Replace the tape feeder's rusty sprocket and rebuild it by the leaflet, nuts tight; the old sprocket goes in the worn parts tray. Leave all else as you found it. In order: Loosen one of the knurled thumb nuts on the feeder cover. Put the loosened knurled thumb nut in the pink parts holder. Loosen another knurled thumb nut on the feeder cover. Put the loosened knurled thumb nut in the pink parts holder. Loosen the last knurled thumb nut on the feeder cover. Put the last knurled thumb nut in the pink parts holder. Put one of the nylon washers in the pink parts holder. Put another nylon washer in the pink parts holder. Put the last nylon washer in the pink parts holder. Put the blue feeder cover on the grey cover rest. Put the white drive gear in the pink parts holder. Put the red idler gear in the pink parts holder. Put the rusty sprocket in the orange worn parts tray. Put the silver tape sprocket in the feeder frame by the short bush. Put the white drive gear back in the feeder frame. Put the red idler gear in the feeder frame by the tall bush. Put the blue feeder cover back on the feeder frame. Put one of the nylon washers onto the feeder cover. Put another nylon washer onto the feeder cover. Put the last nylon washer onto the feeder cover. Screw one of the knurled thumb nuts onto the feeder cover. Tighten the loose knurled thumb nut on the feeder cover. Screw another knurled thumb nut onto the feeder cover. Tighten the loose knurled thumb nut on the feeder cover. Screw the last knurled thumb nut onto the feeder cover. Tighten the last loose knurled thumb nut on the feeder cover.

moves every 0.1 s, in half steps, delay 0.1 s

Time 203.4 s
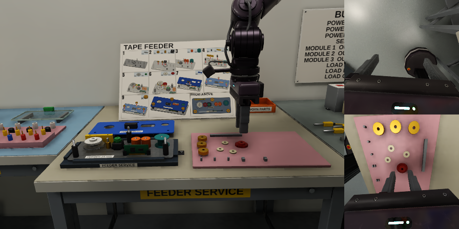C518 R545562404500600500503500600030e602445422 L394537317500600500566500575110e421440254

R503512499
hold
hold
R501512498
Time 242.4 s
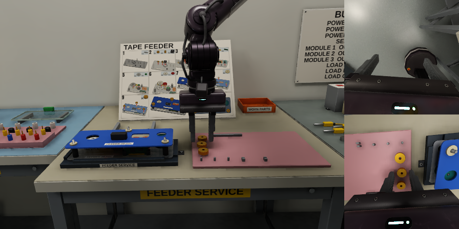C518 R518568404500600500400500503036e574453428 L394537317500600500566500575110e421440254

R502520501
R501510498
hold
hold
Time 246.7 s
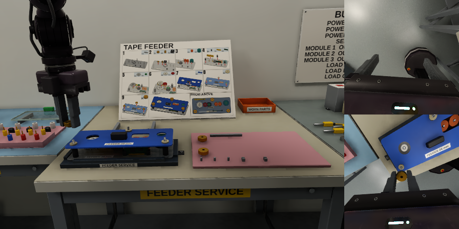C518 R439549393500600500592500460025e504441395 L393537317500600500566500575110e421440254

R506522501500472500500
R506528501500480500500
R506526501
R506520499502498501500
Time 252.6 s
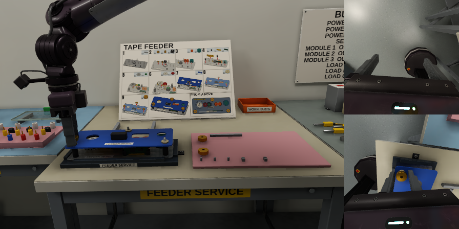C518 R438560393500600500472500596032e510465388 L393537317500600500566500575110e421440254

R507496500500392500500
R507496500500392500500
R507496500500392500500
R506496499500394500500
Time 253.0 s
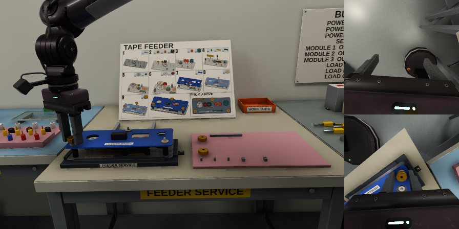C518 R438560393500600500410500544032e508462388 L393537317500600500566500575110e421440254

R506496499500392500500
R506496499500392500500
R507496500500392500500
R508496498500392500500
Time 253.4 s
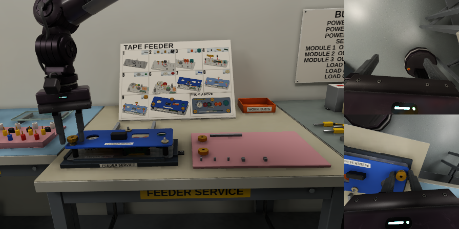C518 R438560393500600500407500465032e506459386 L393537317500600500566500575110e421440254

R507496500499392502500
R507496500499392502500e489484498
R508496498500392500500
R507494497502392501500
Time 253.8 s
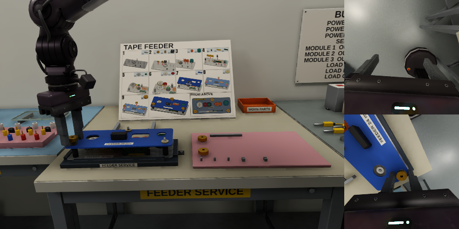C518 R438560393500600500463500407032e505457387 L393537317500600500566500575110e421440254

R507496497500394500500
R509498501500394500500
R507496500500392500500
R507496500500416500500
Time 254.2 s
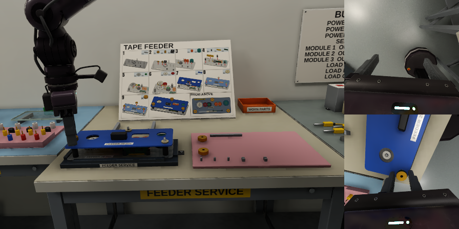C518 R438560393500600500533500405032e504453389 L393537317500600500566500575110e421440254

R506496499500460500500
hold
hold
hold
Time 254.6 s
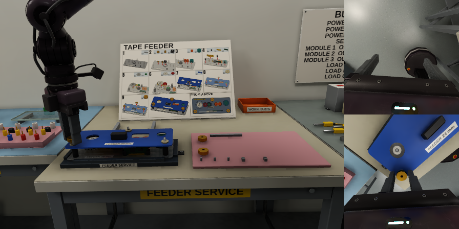C518 R438559393500600500573500432032e503451389 L393537317500600500566500575110e421440254

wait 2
R509498501
hold
R506496501
hold
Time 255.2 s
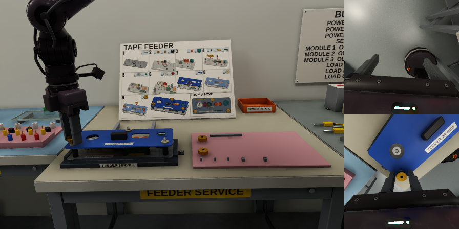C518 R439559393500600500573500432032e503451389 L393537317500600500566500575110e421440254

hold
R507498497500500500468
hold
R507498500
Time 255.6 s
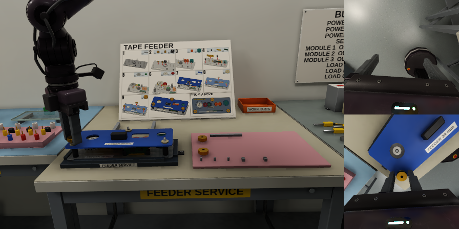C518 R439559393500600500573500432032e503451389 L393537317500600500566500575110e421440254

hold
hold
hold
R507496500499508502500
R506496501499544502500
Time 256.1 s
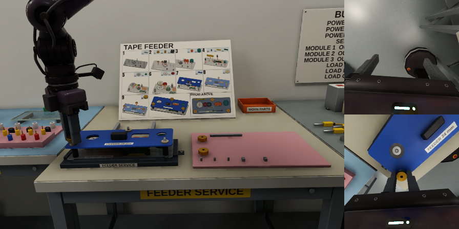C518 R439559393500600500573500432024e503451389 L393537317500600500566500575110e421440254

R506498501500582500500
R506498501500600500500
R507498500500604500500
R507498500500604500500
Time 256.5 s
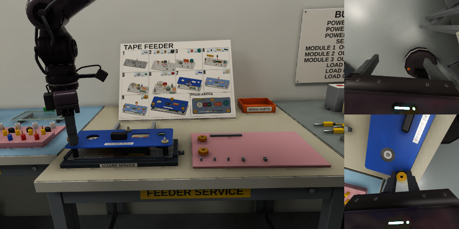C518 R439559393500600500529500404024e504454389 L393537317500600500566500575110e421440254

R506498501500604500500
R506498501500604500500
R506498501502604501500
R506498501502604501500
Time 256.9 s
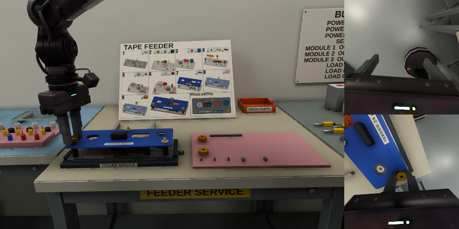C518 R439559393500600500453500412024e505457388 L393537317500600500566500575110e421440254

R506498501500604500500
R506498501500604500500
R507498500502604501500
R507498500502604501500
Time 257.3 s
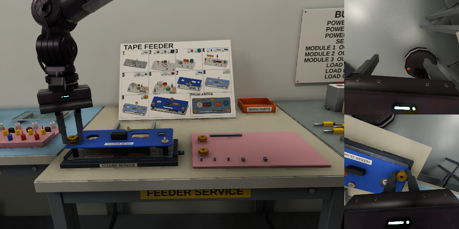C518 R439559393500600500404500472024e506459387 L393537317500600500566500575110e421440254

R507498500500604500500
R507498500500604500500
R507498500500604500500
R507498500500604500500
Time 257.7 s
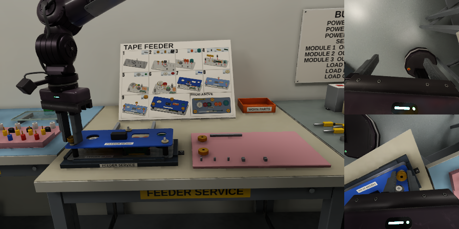C518 R438559393500600500413500548024e508462388 L393537317500600500566500575110e421440254

R507498500500604500500
R507498500500604500500
R507498500499604502500
R507498500499604502500
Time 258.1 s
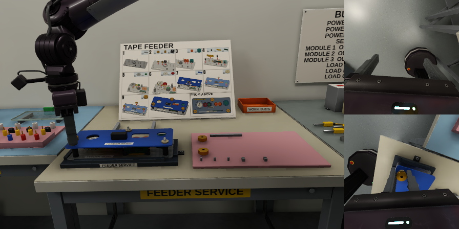C518 R438559393500600500473500596024e509464388 L393537317500600500566500575110e421440254

R507498500500602500500
R508498498500602500500
R508498498500604500500
R507498500500604500500e500506493
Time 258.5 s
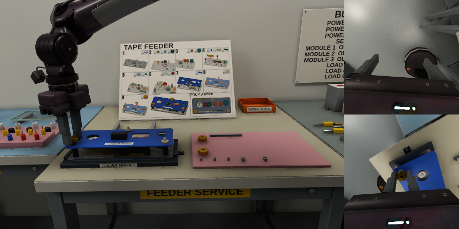C518 R438559393500600500549500587024e512468389 L393537317500600500566500575110e421440254

R506498499500596500500
R506498499500560500500
hold
hold
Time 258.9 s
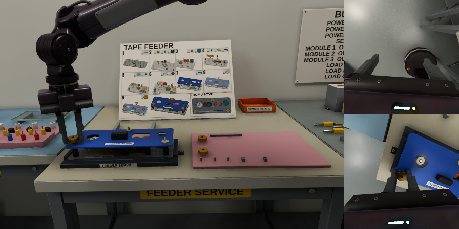C518 R439559393500600500592500539024e514471388 L393537317500600500566500575110e421440254

R506498499500500500500
R506498499500500500510
R506498499500500500508
hold
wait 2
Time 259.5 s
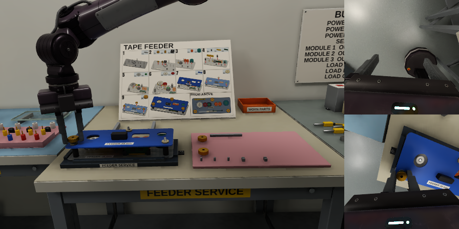C518 R439560393500600500592500538033e514471388 L393537317500600500566500575110e421440254

hold
R506496499500494500500
R506496499499456502500
R504496500499416502500
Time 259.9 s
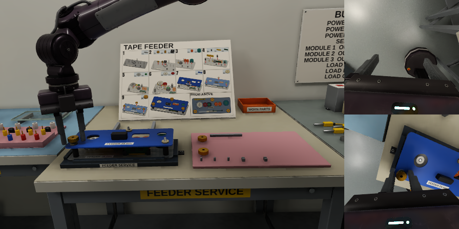C518 R439560393500600500590500544032e514471388 L393537317500600500566500575110e421440254

R504498500500400500500
R506498499500398500500
R506496499500396500500
R504496500500396500500
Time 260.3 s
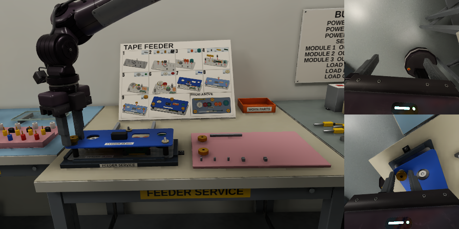C518 R439560393500600500535500593032e512468389 L393537317500600500566500575110e421440254

R506496499500396500500
R506496499500396500500
R506496499500396500500
R506496499502398501500
